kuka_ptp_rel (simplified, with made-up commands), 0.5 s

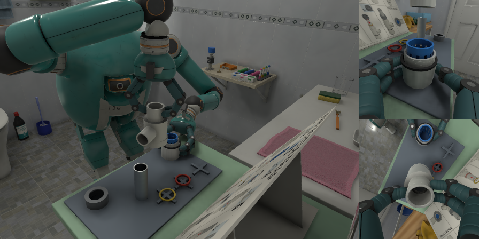R joints 125 54 -64 86 -77 107 -161, 539 -109 997, -1 1 -100, 72 70 0, 33, tips 0 -25 129, 12 24 130, -12 25 130. L joints 46 47 -35 129 -149 30 -74, 478 -14 831, 53 -82 -20, -84 -55 1, 50, tips 0 34 145, 12 -34 146, -12 -34 146. Torso joints 354. Camera 966 -380 1254, -69 55 -47, 61 79 4

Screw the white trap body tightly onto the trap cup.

R: PTP_REL {A1 -0.57, A2 -8.55, A3 0.30, A4 7.12, A5 0.03, A6 -3.42, A7 6.19}
R: GRIP(18.1)
L: PTP_REL {A1 0.03, A2 -0.05, A3 -0.01, A4 0.00, A5 -0.04, A6 0.06, A7 0.00}
L: GRIP(35.5)
